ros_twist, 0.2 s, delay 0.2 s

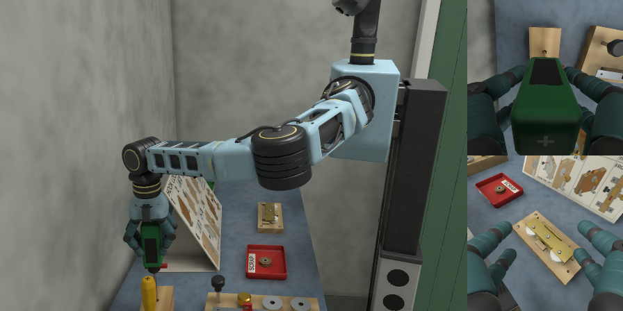R 274 -231 156, 40 77 -49, 89 -46 0, 70, tips 18 -43 131, 19 43 131, -19 43 131, -19 -43 131. L 454 437 224, 0 -2 -100, -92 -39 1, 35, tips 17 26 130, 19 -26 130, -19 -24 130, -19 23 130. Base. Camera 47 1083 706, 30 -89 -33, -95 -32 1

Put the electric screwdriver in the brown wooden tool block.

right_twist: {linear: {x: 0.000, y: 0.000, z: 0.000}, angular: {x: 0.00, y: 0.00, z: 0.00}}
right_gripper: {position: 0.070}
right_thumb: {thumb_x: 0.000, thumb_y: 0.000, thumb_z: 0.000}
right_index: {index_x: 0.000, index_y: 0.000, index_z: 0.000}
right_middle: {middle_x: 0.000, middle_y: 0.000, middle_z: 0.000}
right_ring: {ring_x: 0.000, ring_y: 0.000, ring_z: 0.000}
left_twist: {linear: {x: -0.001, y: 0.004, z: -0.055}, angular: {x: 0.00, y: 0.00, z: 0.00}}
left_gripper: {position: 0.020}
left_thumb: {thumb_x: 0.000, thumb_y: 0.000, thumb_z: 0.000}
left_index: {index_x: 0.000, index_y: 0.000, index_z: 0.000}
left_middle: {middle_x: 0.000, middle_y: 0.000, middle_z: 0.000}
left_ring: {ring_x: 0.000, ring_y: 0.000, ring_z: 0.000}
cmd_vel: {linear: {x: 0.000, y: 0.000}, angular: {z: 0.00}}
